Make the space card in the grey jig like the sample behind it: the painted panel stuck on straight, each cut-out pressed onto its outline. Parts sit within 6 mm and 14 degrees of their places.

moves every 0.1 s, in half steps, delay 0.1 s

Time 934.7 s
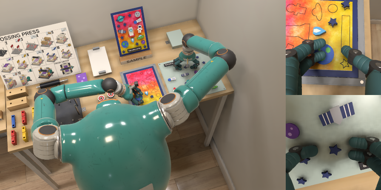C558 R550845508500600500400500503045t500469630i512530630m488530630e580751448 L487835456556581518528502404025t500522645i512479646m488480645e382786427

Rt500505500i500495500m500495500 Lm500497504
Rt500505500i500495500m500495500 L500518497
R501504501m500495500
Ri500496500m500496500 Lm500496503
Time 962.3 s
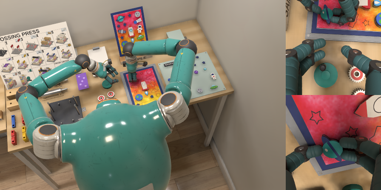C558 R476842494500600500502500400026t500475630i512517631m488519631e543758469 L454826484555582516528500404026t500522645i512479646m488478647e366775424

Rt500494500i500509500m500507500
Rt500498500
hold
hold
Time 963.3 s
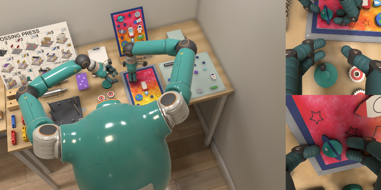C558 R476842494500600500502500400039t500471630i512527631m488527631e543758469 L454826484555582516528500404026t500522645i512479646m488478647e366775424

R514458505500494500500
R539458514500490500500
R571470526500488500500
R591484534500488500500
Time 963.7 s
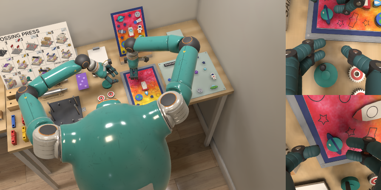C558 R480834496500600501506501400039t500471630i512527631m488527631e547752469 L454826484555582516528500404026t500522645i512479646m488478647e366775424

R599494536500486500500
R599500536500486500500e555486475
R601502538499486499500
R600506539500486500500 L519508512
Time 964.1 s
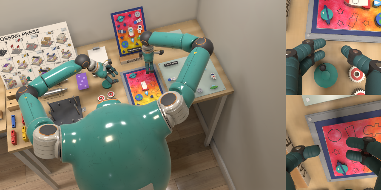C558 R500832503500600500516500401039t500471630i512527631m488527631e560749463 L454826484555582516528500404026t500522645i512479646m488478647e366775424

R600514539500486500500 L552520531
R588518531500488500500 L579530544
R565514524501490499500 L586534548
R538508515 L566526538
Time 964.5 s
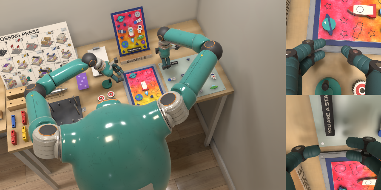C558 R521835511499600500526500403039t500471630i512527631m488527631e568750458 L463830489555582515528499404026t500522645i512479646m488478647e376777429

R516502506 L531512517
R501500501500500500500 L506502505
hold
hold
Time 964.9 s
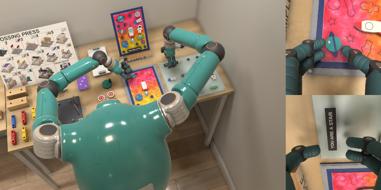C558 R526835513500600500528500404039t500471630i512527631m488527631e570750458 L472833494555582516528500404026t500522645i512479646m488478647e387778433

hold
R501506501i500501500m500501500
R504514504
R506518503
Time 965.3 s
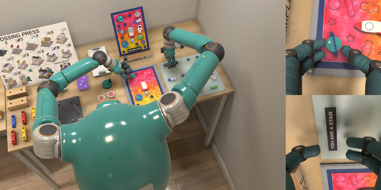C558 R526837513500600500528500404039t500471630i512527631m488527631e569750458 L472833494555582516528500404026t500522645i512479646m488478647e386778433

R506518503 L503500497
R506518503 L521494489
R506518503e494502503 L536490481
R504516504 L535498483
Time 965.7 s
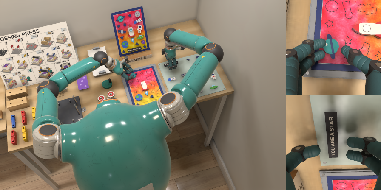C558 R527841514500600500528500404040t500471630i512528631m488528631e569753458 L475833493555582516528500404026t500522645i512479646m488478647e387778433

R504514504 L519512491
R503518500 L507520495
R501516501 L501516499
R499512501 L501516499
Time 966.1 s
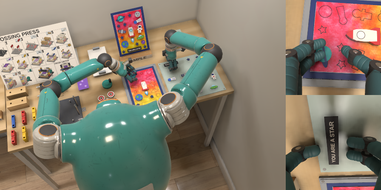C558 R528844514500600500528500404040t500471630i512528631m488528631e568754458 L478834491555582516528500404026t500522645i512479646m488479646e389779433

R500508500 L500520497
hold
Lm500499502
hold
hold
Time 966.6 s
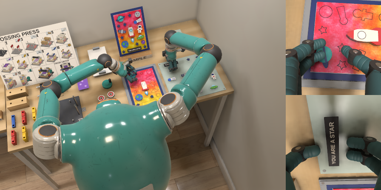C558 R528845514500600500528500404039t500471629i512527630m488528630e567754459 L478834491555581517528501404026t500522645i512479646m488479645e389779433

Rt500505500i500496501m500496501 Lm500499503
hold
Ri500496501m500496501
Rt500503500i500496501m500496501 Lm500498503
Ri500496501m500496501
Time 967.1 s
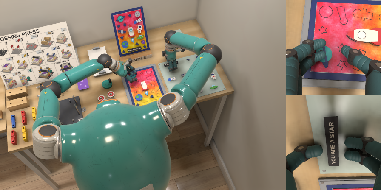C558 R528845514500600500528500404032t500475629i512524630m488524630e568754459 L478834491555581518528502404026t500522645i512479646m488480646e389779433

Rt500502500i500496501m500496501
Rt500503501i500496501m500496501 Lm500497503
Ri500496501m500496501
Rt500503500i500496500m500496500
